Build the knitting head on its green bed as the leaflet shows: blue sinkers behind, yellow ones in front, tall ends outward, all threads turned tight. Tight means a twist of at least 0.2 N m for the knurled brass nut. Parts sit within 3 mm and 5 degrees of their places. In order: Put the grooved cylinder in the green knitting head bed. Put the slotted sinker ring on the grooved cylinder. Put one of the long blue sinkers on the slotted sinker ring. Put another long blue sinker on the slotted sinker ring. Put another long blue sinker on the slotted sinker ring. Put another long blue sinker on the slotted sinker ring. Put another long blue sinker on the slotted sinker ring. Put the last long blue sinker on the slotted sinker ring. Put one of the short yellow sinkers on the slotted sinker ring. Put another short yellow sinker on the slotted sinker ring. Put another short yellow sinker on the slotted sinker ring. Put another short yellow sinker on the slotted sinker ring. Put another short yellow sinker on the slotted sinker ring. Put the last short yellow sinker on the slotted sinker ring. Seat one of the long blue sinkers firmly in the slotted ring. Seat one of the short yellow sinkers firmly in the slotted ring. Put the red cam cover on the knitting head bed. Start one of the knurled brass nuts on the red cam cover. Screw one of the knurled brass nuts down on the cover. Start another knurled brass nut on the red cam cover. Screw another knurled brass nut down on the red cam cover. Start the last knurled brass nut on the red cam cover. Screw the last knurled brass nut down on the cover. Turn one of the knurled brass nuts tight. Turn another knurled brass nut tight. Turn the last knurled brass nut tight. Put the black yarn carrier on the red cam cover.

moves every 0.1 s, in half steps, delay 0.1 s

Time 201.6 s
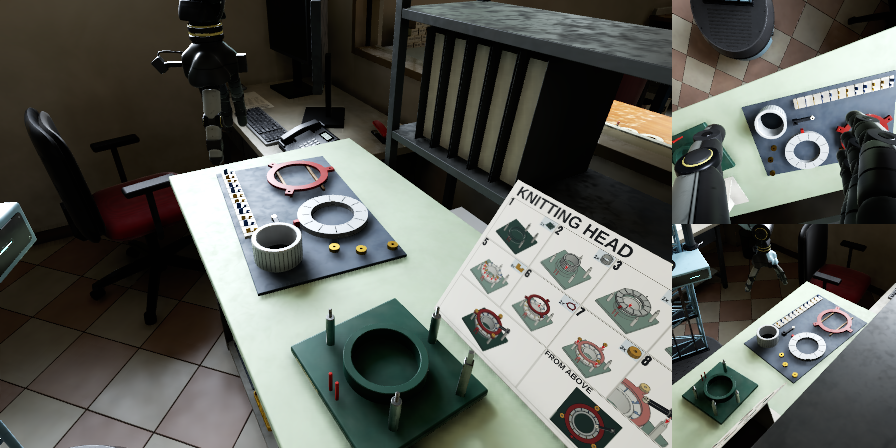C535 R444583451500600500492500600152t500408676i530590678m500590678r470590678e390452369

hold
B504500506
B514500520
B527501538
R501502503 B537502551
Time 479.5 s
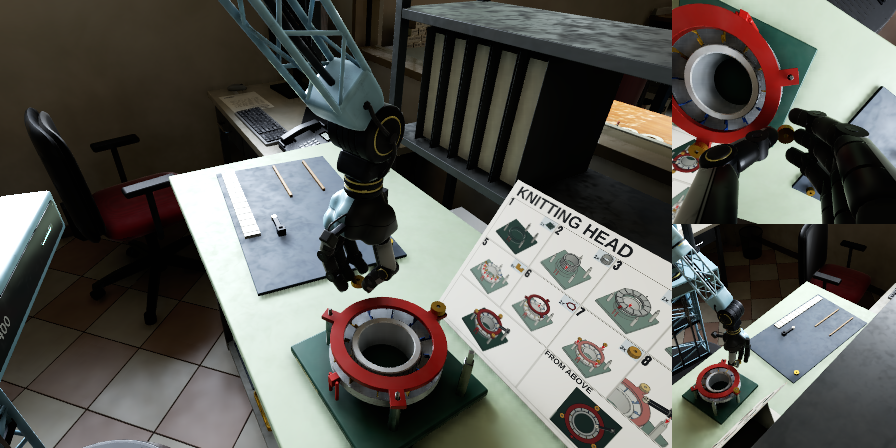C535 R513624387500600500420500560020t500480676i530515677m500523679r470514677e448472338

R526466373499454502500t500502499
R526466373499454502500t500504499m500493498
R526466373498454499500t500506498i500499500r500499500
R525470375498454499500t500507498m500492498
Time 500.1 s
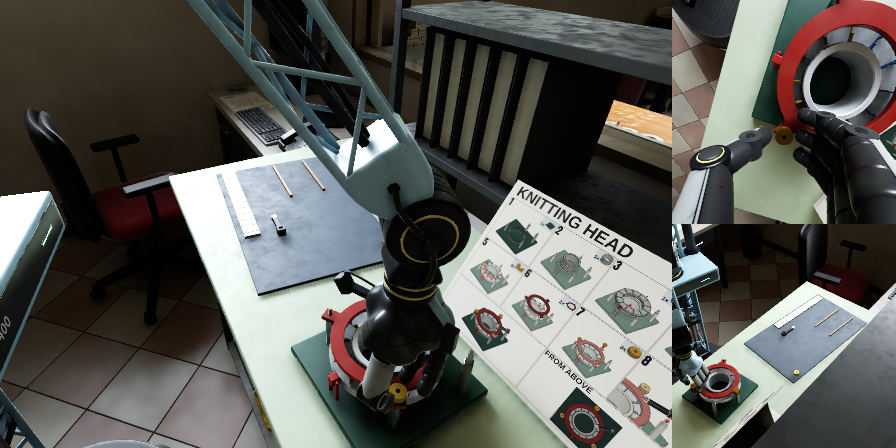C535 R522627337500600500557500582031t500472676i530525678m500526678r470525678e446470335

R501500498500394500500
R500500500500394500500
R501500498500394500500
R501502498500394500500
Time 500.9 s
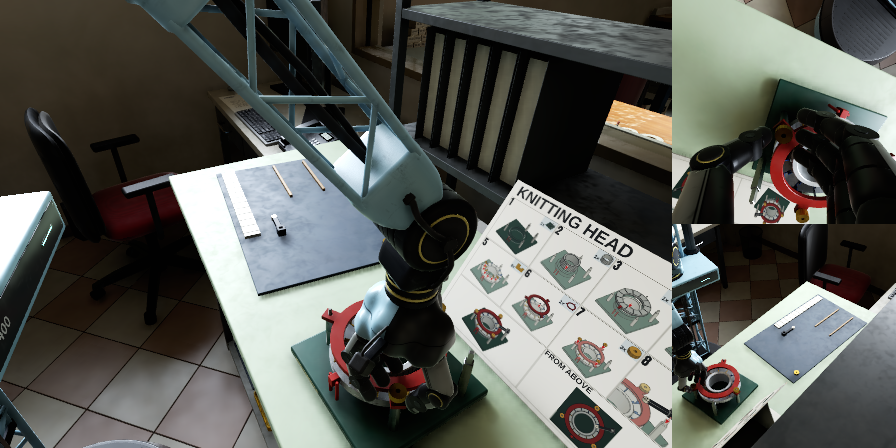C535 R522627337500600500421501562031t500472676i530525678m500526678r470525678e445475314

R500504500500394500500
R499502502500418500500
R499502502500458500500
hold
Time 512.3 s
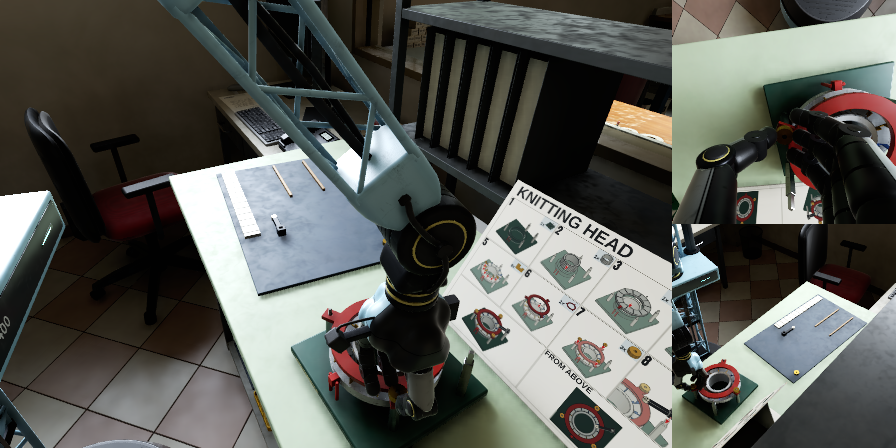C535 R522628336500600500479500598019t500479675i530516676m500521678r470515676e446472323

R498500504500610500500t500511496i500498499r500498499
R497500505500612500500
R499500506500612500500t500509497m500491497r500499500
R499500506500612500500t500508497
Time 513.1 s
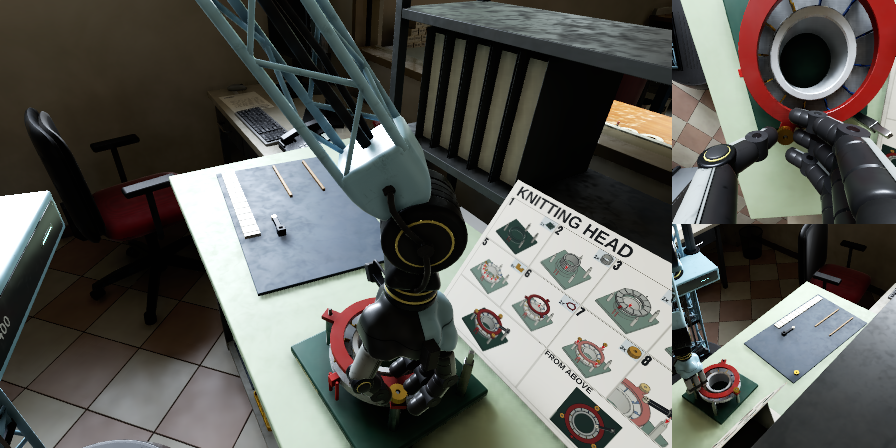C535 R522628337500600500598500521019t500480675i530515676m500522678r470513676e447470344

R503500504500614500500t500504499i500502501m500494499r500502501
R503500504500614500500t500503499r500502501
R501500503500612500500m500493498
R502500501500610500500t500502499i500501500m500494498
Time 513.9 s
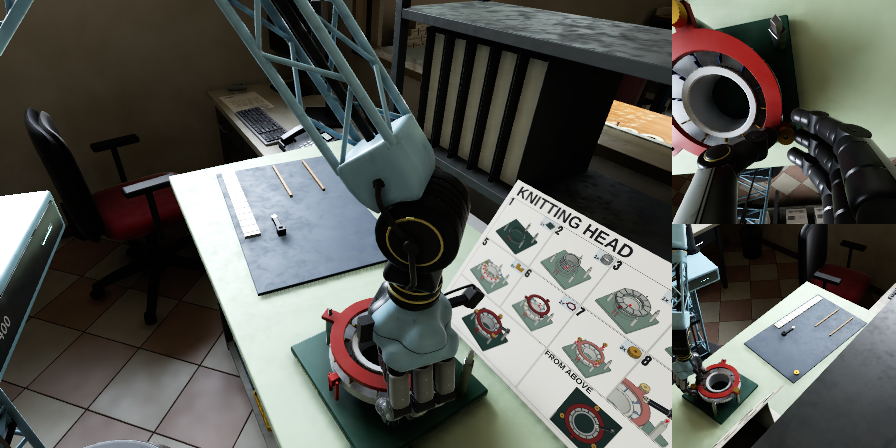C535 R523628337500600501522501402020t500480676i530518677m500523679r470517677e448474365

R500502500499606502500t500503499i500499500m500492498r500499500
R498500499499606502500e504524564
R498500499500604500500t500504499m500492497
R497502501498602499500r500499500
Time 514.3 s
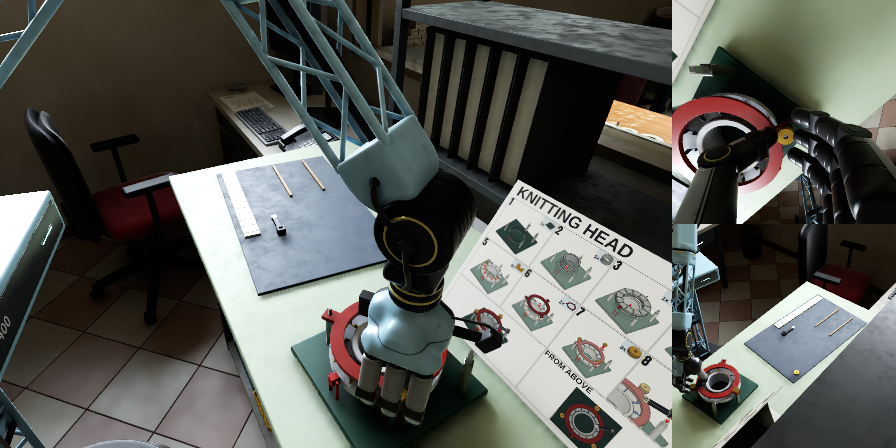C535 R523628337500600501449500414019t500480675i530518678m500522679r470516677e450478376

R497502501499602502500t500504499m500493498
R497500501499602502500t500503499
R497502501500600500500m500494498
R497502501500598500500t500503499r500501500
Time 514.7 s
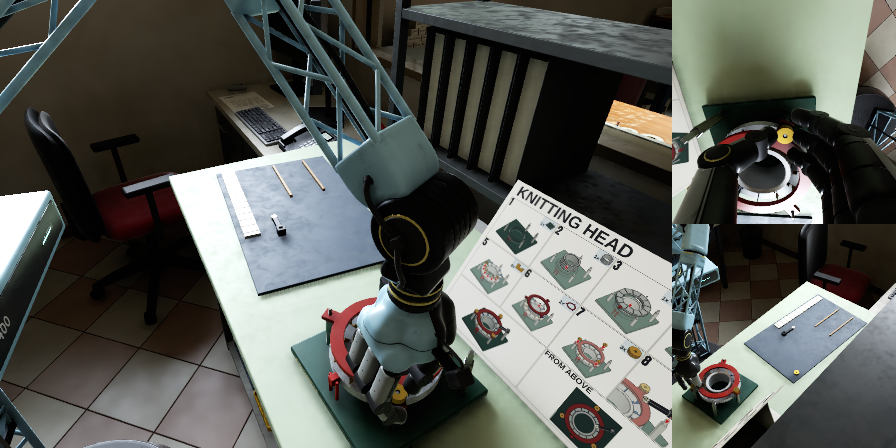C535 R523628337500600500405500470020t500479676i530517677m500522679r470516677e450483387

R497502501500578500500m500494498
R499502502499540502500
Rt500504499m500494498
Rt500505498r500499500
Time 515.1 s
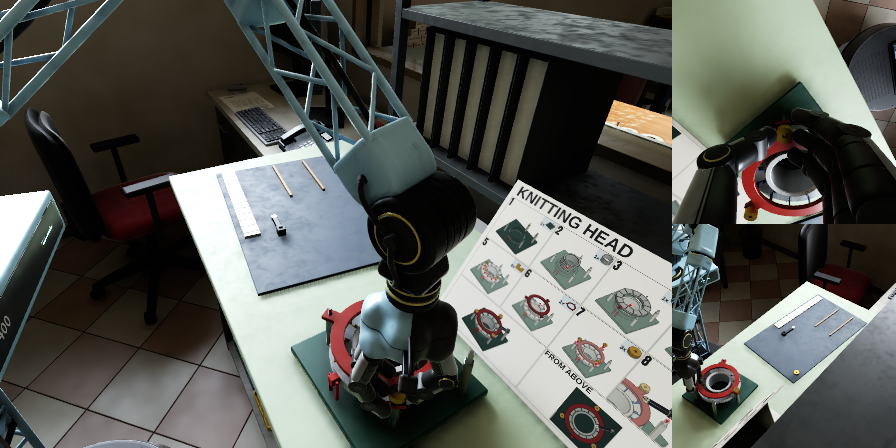C535 R523628336501600500402501522020t500478676i530517677m500521678r470516677e451487394

hold
R499500502500500500500t500503499m500497499
Rt500500501m500500501r500501500
Rt500499500i500501500m500501500
Rt500499500r500502500
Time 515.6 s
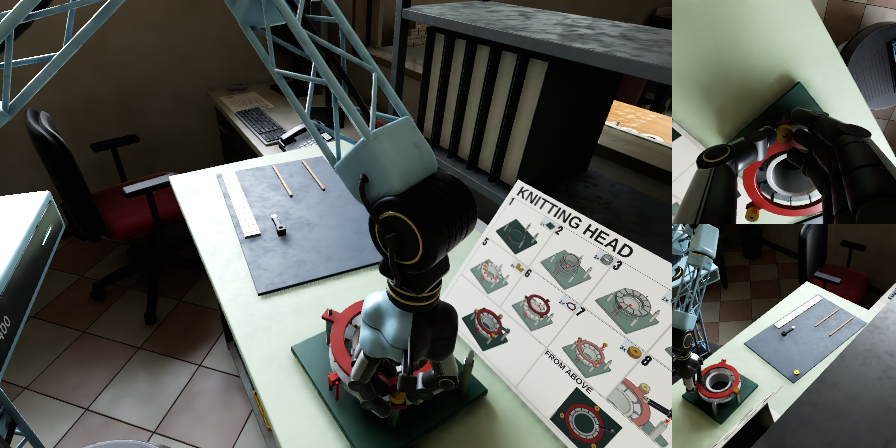C535 R523628337500600500403500522021t500478676i530517677m500522679r470516677e451488394

Rt500499499i500502500m500501499r500502500
Rt500499500i500502500m500502500r500503500
Rt500495500i500506500m500505500r500506500
Rt500491500i500509500m500507500r500509501
Rt500492500m500505500r500508501
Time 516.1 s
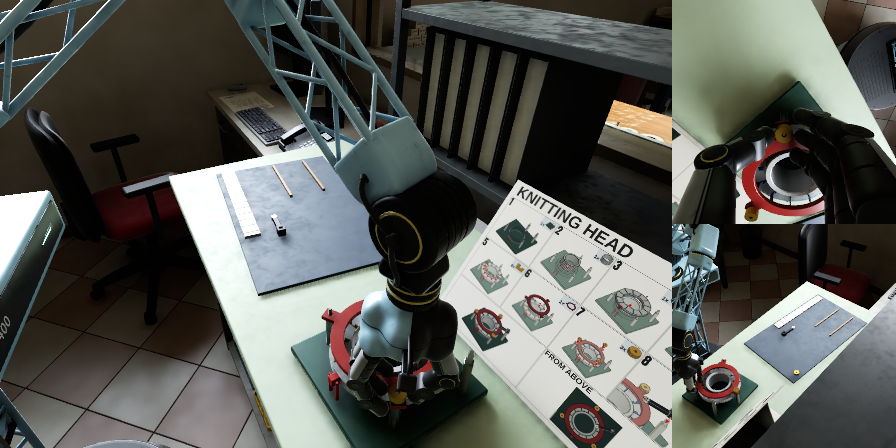C535 R523628337500600500402500522028t500475676i530521678m500525678r470521677e451488394

Rt500496500m500502500r500506501
hold
Ri500501501
R499486502500498500500
R500460504500494500500
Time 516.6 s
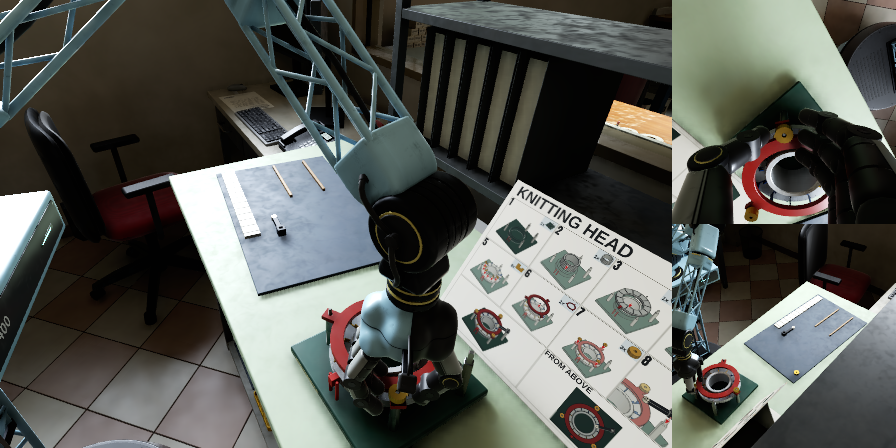C535 R523628337500600500402500522037t500469676i530528678m500529678r470528678e451488394

R503444531500474500500
R506450574500438500500
R510472612500408500500
R512496629500394500500
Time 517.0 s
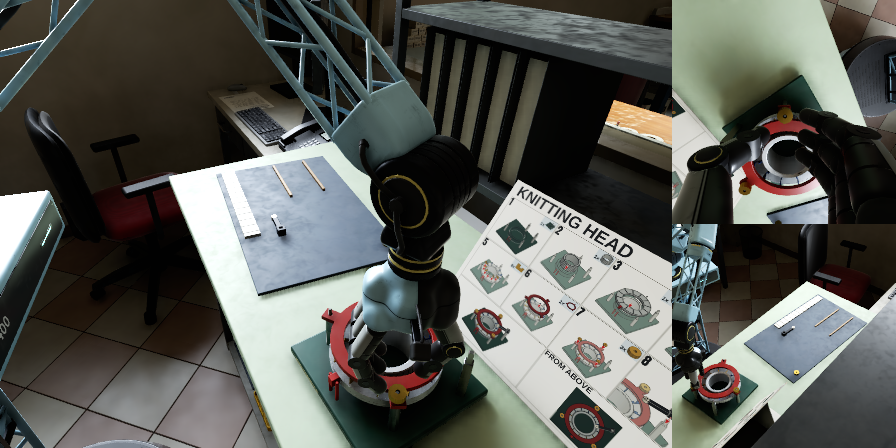C535 R523619343500600500400500502037t500469676i530528678m500529678r470528678e444481395

R514512635500388500500
R513518636500386500500
R510518637500388500500
R511518635502388501500
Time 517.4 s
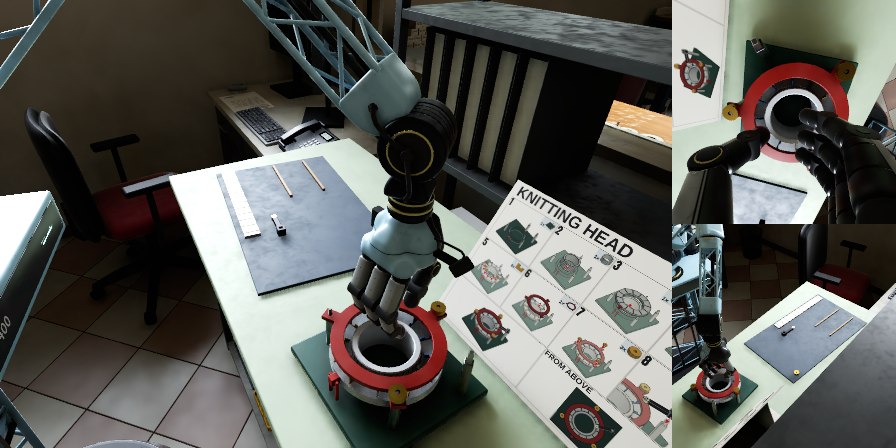C535 R526620370500600500428500431037t500469676i530528679m500529678r470528678e439478397

R513518636502388501500
R514518635503388499500e505516516
R513518636503386499500e508520518
R511518635501386498500e515522515
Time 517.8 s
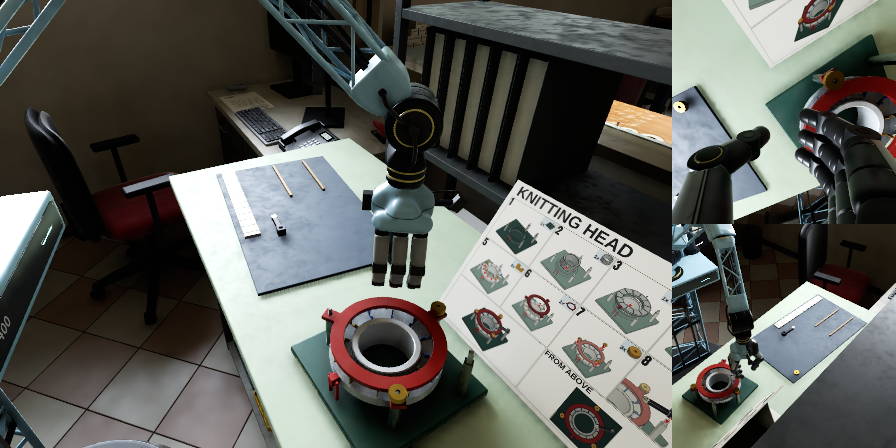C535 R528624398499600500500500400037t500469676i530528679m500529678r470528678e439480400

R514518635501388498500e520526513
R512518634503388499500e524532515
R511520635502388501500e527540517
R512522634502388501500e529546518
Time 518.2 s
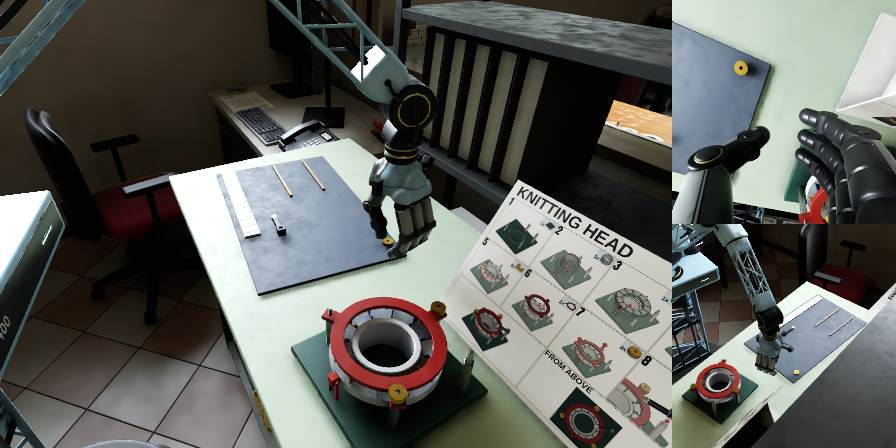C535 R531628426500600499572500431037t500469676i530528679m500529678r470528678e443486404

R512536616503404499500
R508558586503428499500
R505568550503456499500
R502558522503480499500
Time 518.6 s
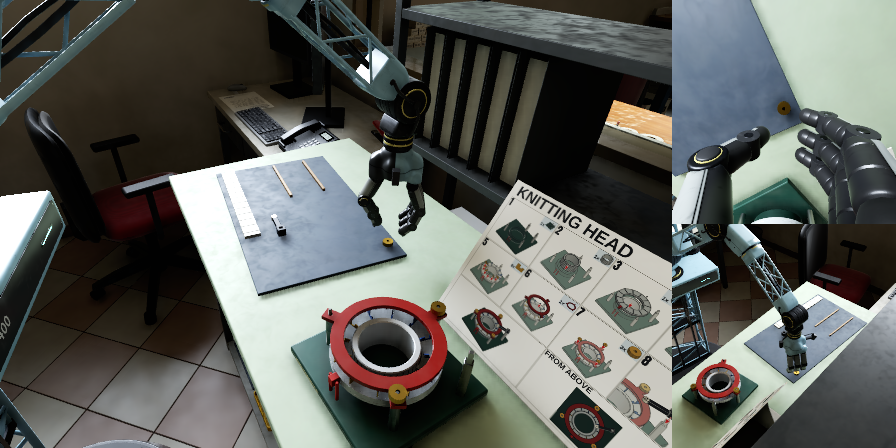C535 R533635450500600499600500492037t500469676i530528679m500529678r470528678e449497409

R500538504
R501516498501500498500
hold
hold
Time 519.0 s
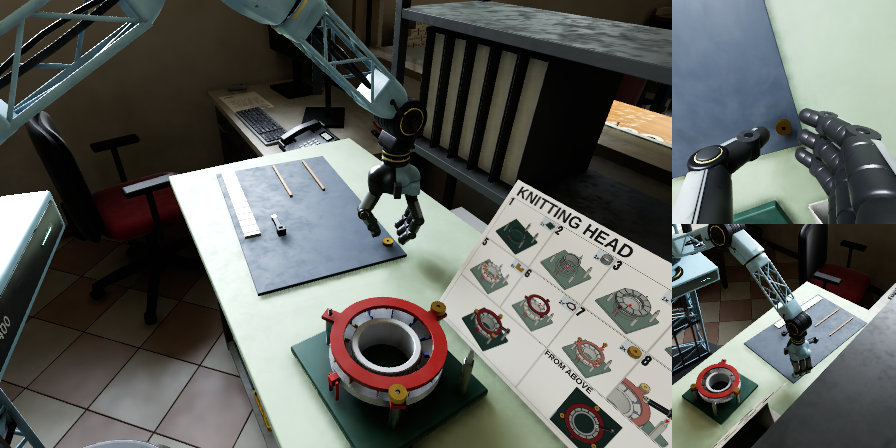C535 R533644453500600500600500502037t500469676i530528679m500529678r470528678e452503411

hold
hold
R498516499
R496530498
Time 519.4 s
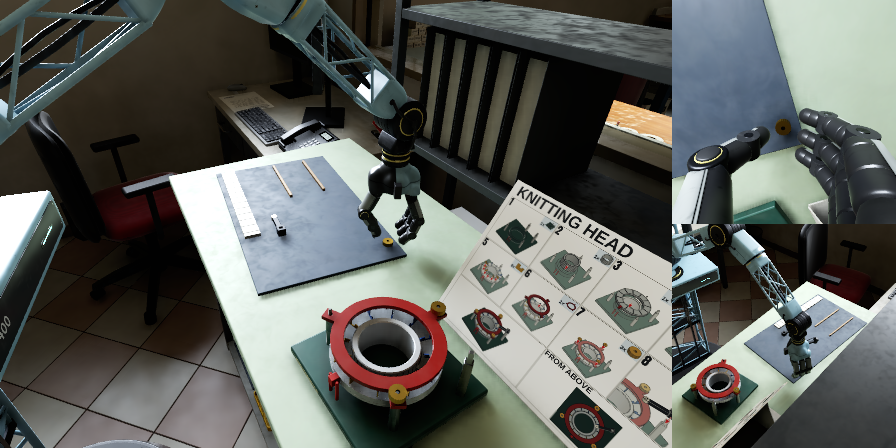C535 R533644453500600500600500501037t500469676i530528679m500529678r470528678e452503410

R497536496
R501528498
R500516500
hold
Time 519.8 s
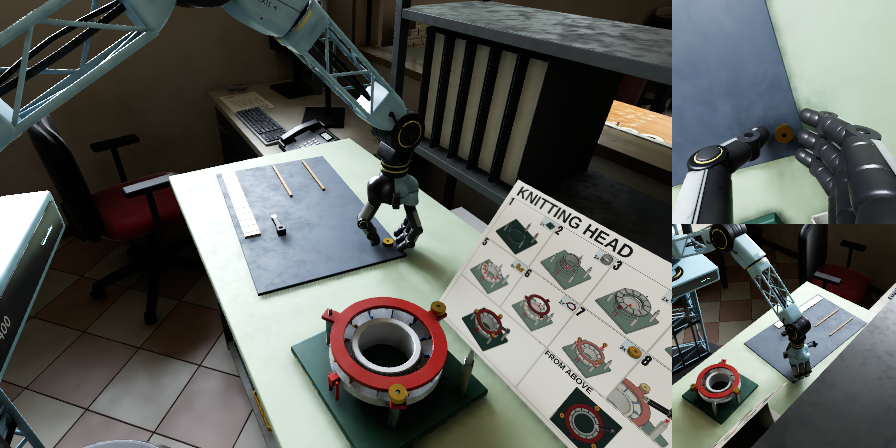C535 R533650452500600500600500501037t500469676i530528679m500529678r470528678e454506411

hold
Rt500502500i500497500m500498500r500498500
Rt500506500i500494500m500494500r500495500
Rt500509500m500491500r500491500
Rt500507500i500494500m500495500r500495500
Rt500506500i500494500m500494500r500495500
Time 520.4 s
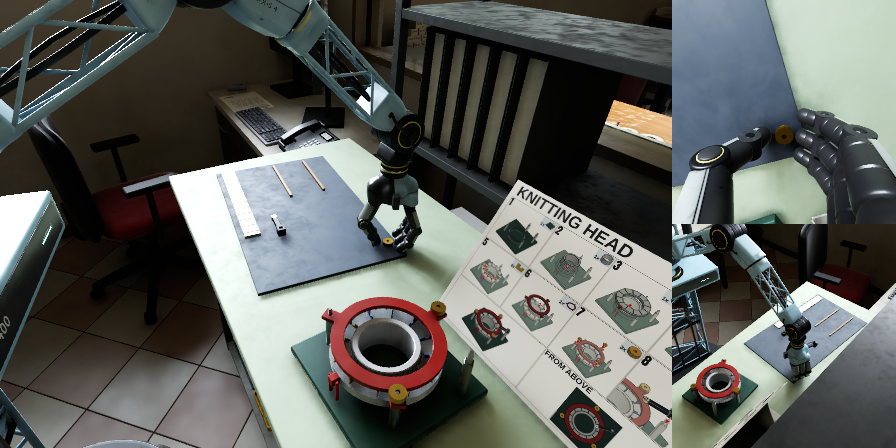C535 R533650453500600500600500501029t500472676i530524679m500524678r470524678e454506411

Rt500506500i500499500m500495500r500496500
Rt500505498i500496498m500497499r500497499
Rt500505498
R499500497t500508497i500494498m500495498r500497499
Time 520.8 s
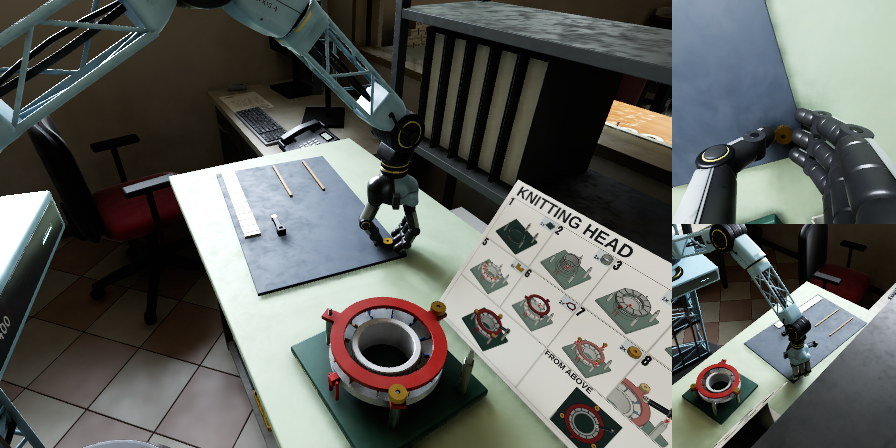C535 R533650453500600500600500501021t500477676i530521679m500521679r470518678e454506411

R498474495500496500500m500494499
R494448485500484500500t500507498m500493498r500497499
R483436464500454500500t500507498i500498500m500491498
R472446439500424500500i500498500m500490497r500498500
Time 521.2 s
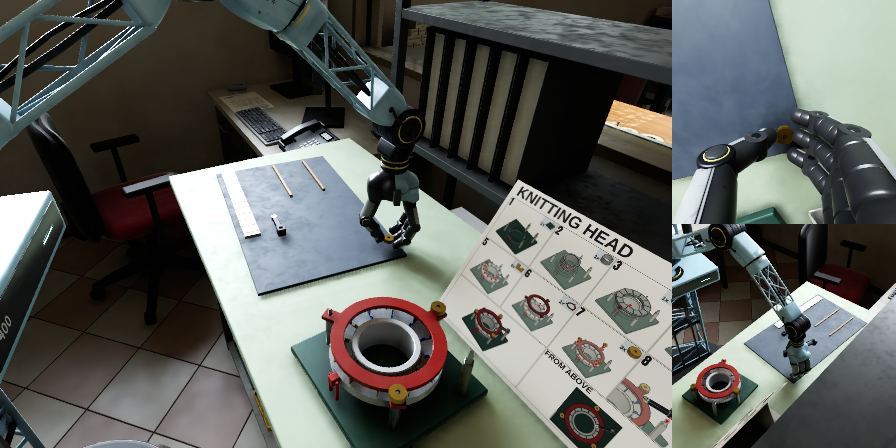C535 R533645452500600500600500506019t500480675i530516677m500522679r470516677e453502410

R468460424499406502500t500507498r500498500
R465470422499402502500t500508497i500498499m500489496
R464478424499402502500t500509497i500498499m500488496r500497499
R464480424499402502500i500497499m500487496
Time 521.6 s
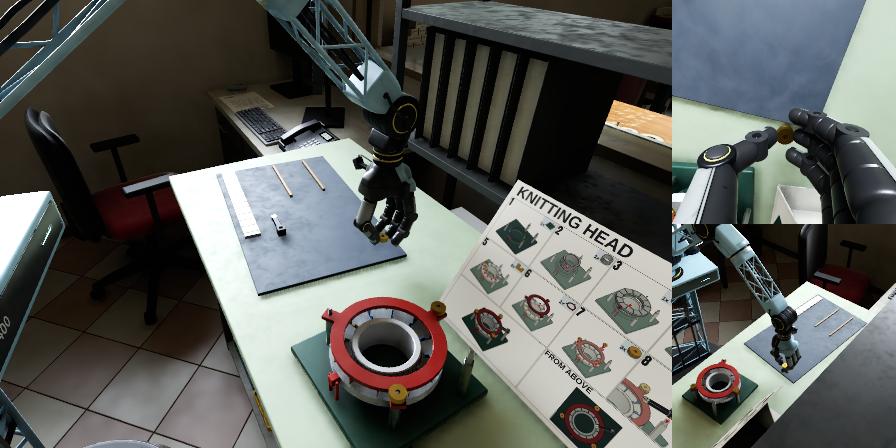C535 R526637438500600500579500561019t500480675i530514677m500522679r470514677e452489394

R467478423499402502500i500498500
R467478423499402502500t500507498i500499500m500489497
R465478422499402502500t500506498i500501501m500490497r500501500
R465480422501402503500t500505499i500502501
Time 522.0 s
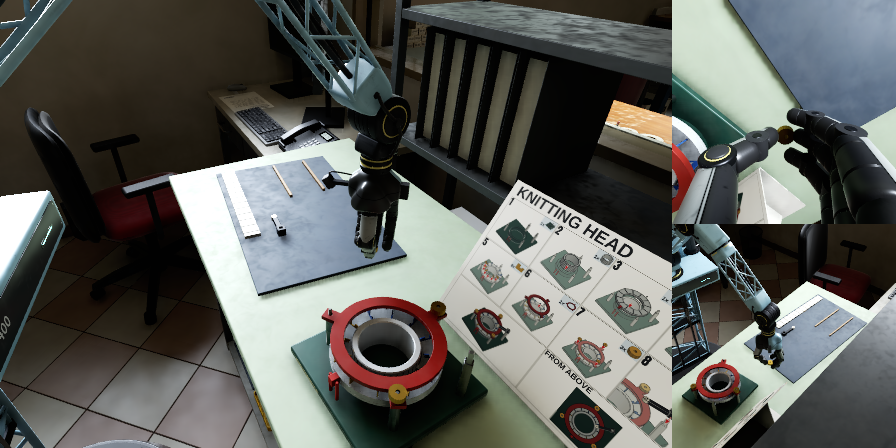C535 R519632422500600500521500598018t500481675i530512676m500522679r470512676e452480377

R465480422501402503500t500504499m500491497r500502501
R467480423499402502500t500503499i500502500r500502501
R466480425500404500500t500503499i500502500m500492497
R466480425499406502500t500502499
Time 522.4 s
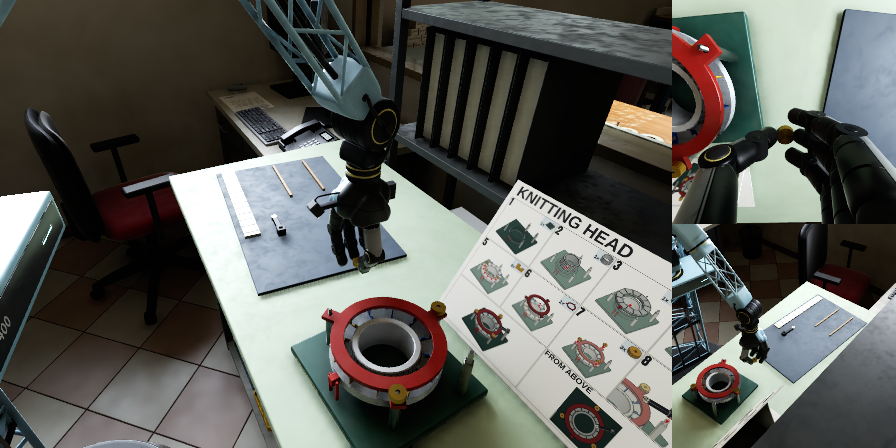C535 R512628406500600500453500588019t500480676i530514677m500522679r470513677e450474358

R467480426499406502500r500501500
R468480428499408502500t500504498m500491497
R467482430499410502500t500507498i500499500m500490497r500499500
R468482428499410502500t500508498i500498500
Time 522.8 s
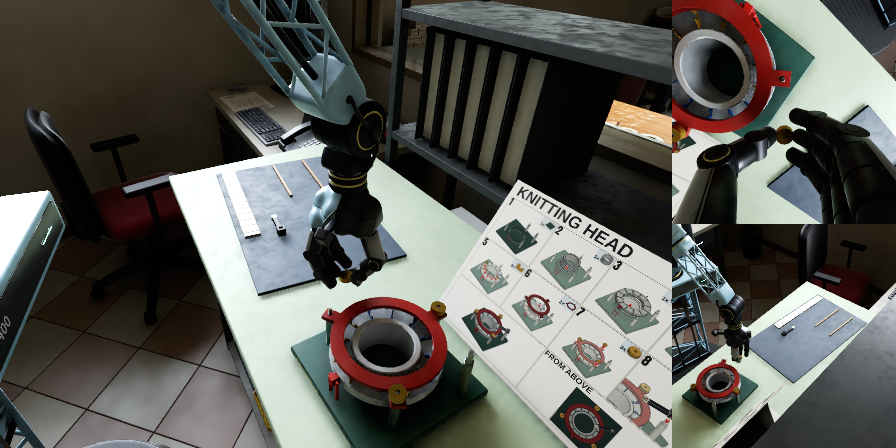C535 R505624392500600500408500540019t500479676i530515677m500521678r470514677e445469341

R471484432501414503500t500509497m500489497r500498500
R477494449502436501500
R485506469500460500500t500507498m500490497
R493508487499480502500t500505499m500491497r500501500
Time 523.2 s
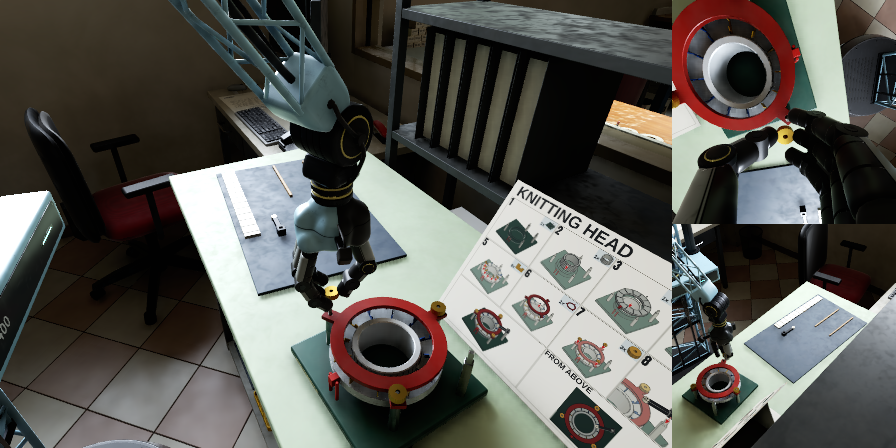C535 R499621378500600500401500483019t500480676i530513677m500522679r470513677e440467326

Rt500503499i500501500
Rt500502499i500502500m500492497r500502500
Ri500502501m500493498r500502501
Rt500502499i500502501
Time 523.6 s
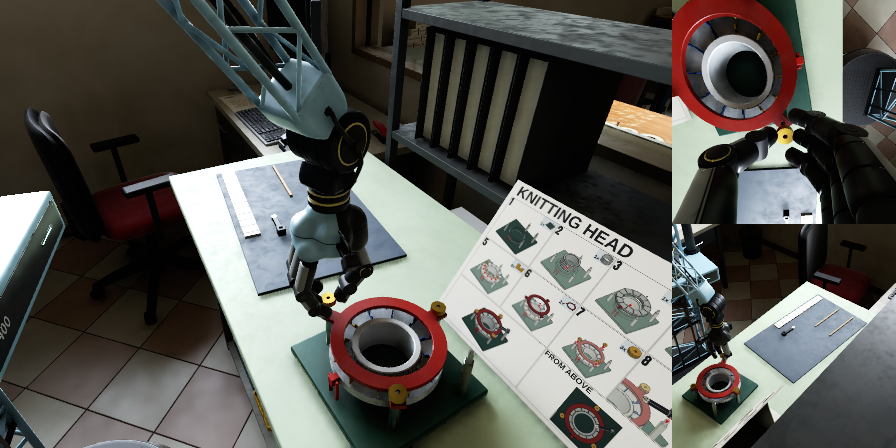C535 R498622376499600500403499474019t500479676i530514677m500522679r470514677e440468324

R503504499t500505498m500492497
R503508499i500499499m500491497r500499499
R504512500r500499499
R504512500
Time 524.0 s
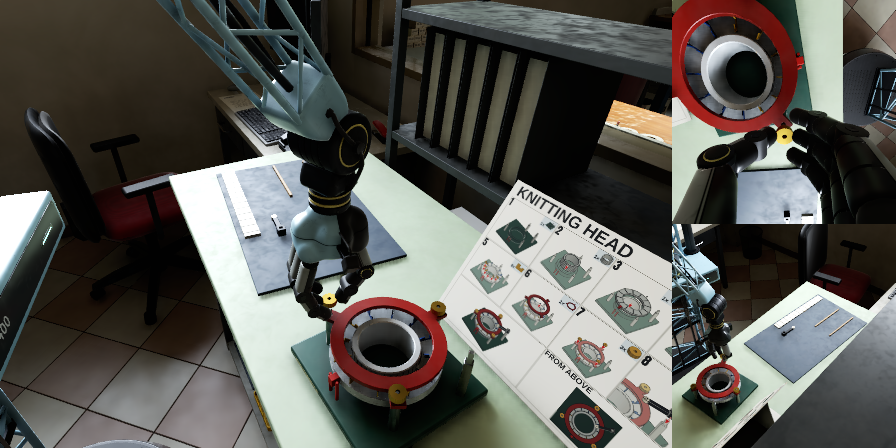C535 R499623376499600500403499475019t500479676i530515677m500521678r470515678e441468324

R503510499t500507498i500499500r500499500
R501510498t500508498m500490497
R500512500i500499500
R500512500
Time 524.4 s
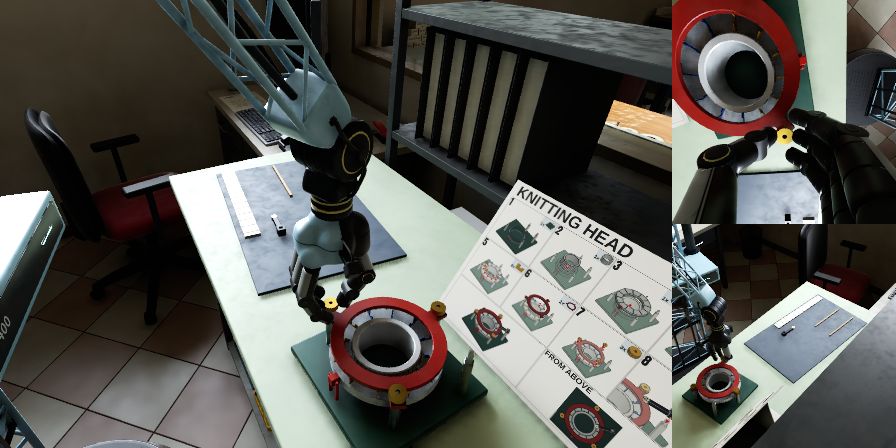C535 R499625376499600500403499475019t500479676i530514677m500521678r470514677e443470324

R500512500t500506498m500491497
R500510500t500503499i500501501m500492498r500501501
Rt500502499i500502501
R500500500m500493498r500502500
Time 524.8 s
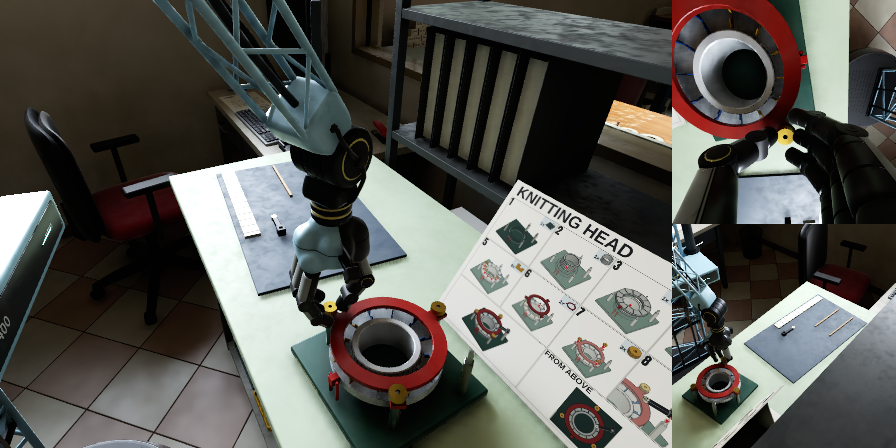C535 R499627376499600500403499475019t500480676i530514677m500522679r470513677e444471325

hold
Ri500501500r500501500
hold
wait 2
R501500498500522500500t500504499m500491498r500499500
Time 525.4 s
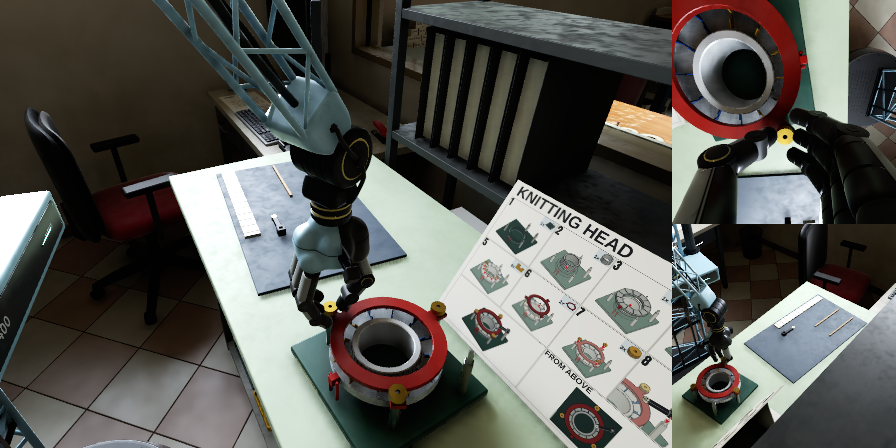C535 R499627376499600500403499475020t500479676i530516677m500522679r470515678e444471325

R501500498500546500500i500499500
R501500498501576498500t500505499
R501500498501596498500t500504499m500492498
R501500498500606500500t500503499m500493498
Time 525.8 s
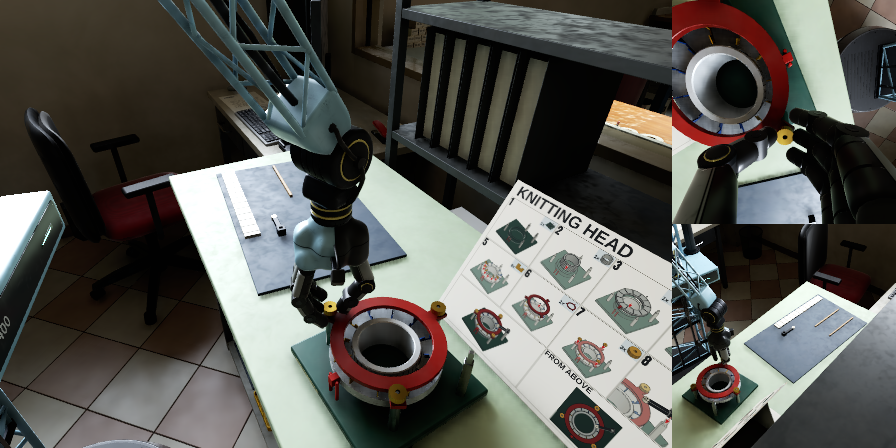C535 R499627376499600500400499504019t500479676i530515677m500521679r470515678e443469329

R500500500500608500500t500502499i500501500r500501500
R500500500500608500500m500494498
R498500499500610500500t500501499i500502500
R499500497500612500500r500501500
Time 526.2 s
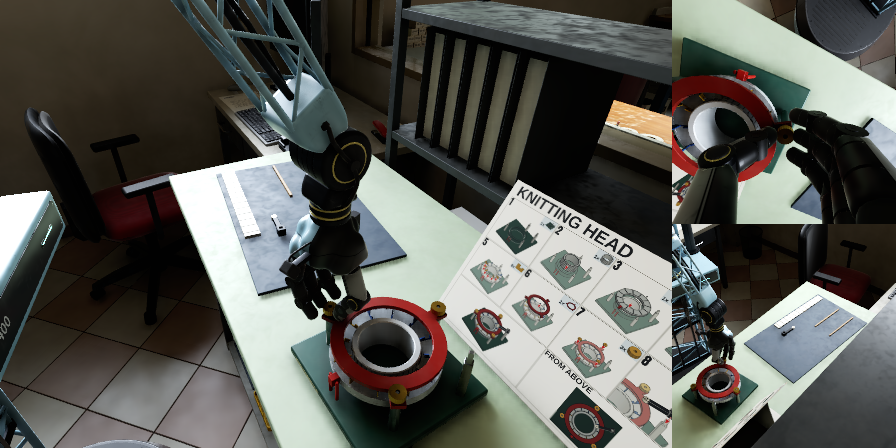C535 R499627376500600501430499572020t500479676i530515677m500522679r470515678e440465339

R499500497500612500500t500503499i500501500
R498500499500612500500t500506498i500498499m500491497r500498499
R500500500499612502500t500508498i500497499m500489497r500497499
R500500500499612502500
